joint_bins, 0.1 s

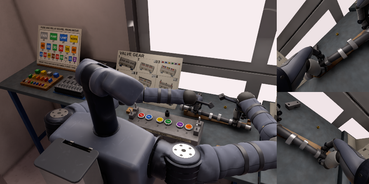R joints 77 56 -84 83 69 -59 37, 632 -347 35, -14 6 -99, 99 -7 -15, 18, tips 15 29 124, 24 63 126, 7 63 125, -10 40 60, -21 39 54. L joints 79 -9 -92 60 36 -70 74, 646 -145 41, 14 4 -99, -99 9 -13, 18, tips 15 -31 124, 23 -64 126, 7 -65 124, -10 -41 58, -21 -40 52. Torso joints 621. Base. Camera -322 -331 874, 71 40 -58, 43 -90 -8

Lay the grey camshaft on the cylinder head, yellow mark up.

132 130 130 136 128 121 132 9 128 130 126 128 126 127 128 126 127 128 128 128 128 128 128 131 135 131 141 130 120 130 9 128 125 126 128 129 128 128 130 127 128 127 127 128 128 128 128 128 128 128
